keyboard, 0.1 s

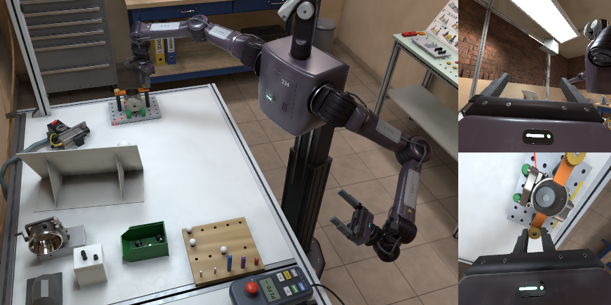R -372 1128 1805, 0 100 0, -74 0 68, 25. L 364 963 878, -76 -57 31, 37 0 93, 110. Base. Camera 1282, 2 65 76, 100 -3 0

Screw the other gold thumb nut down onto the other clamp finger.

R> f2 x10
